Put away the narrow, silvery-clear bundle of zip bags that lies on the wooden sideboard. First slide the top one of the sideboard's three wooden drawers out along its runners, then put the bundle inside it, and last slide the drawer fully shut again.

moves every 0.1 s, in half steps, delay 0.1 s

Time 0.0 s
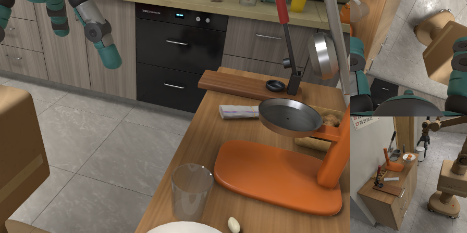C534 R464537338500600500405500531133t500420620i570540620m430540620e370456385

hold
R500504500
R500518500e500518500
R500534500e500536500
R500544500e500544500
R500548500e502542498
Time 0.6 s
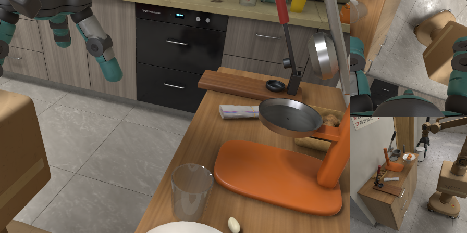C534 R464542338500600500405500531133t500420620i570540620m430540620e370460385

R500546500e502540498
R500542500e500540500
R500540500e500540500
R500538500e500540500
R500532500e498540502
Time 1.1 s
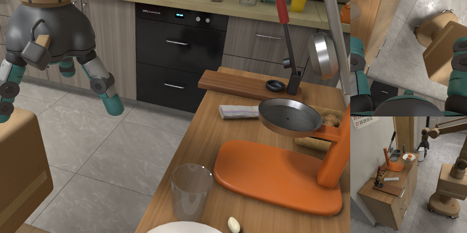C534 R464555338500600500405500531133t500420620i570540620m430540620e371471384

R500520500e496534502
hold
hold
hold
hold
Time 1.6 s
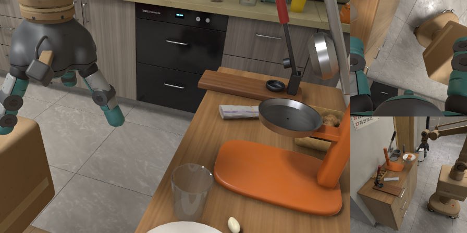C534 R464558338500600500405500531133t500420620i570540620m430540620e370478385

hold
R502506516498494500500t500503500i497498500m503498500
R507512533498488500500t500507500i494497500m506497500
R512520554496478500500t500509500i492495500m508495500
R517526568494470499500t500511499i491495499m509495499
R518526574492466497500t500511499i491495499m509495499
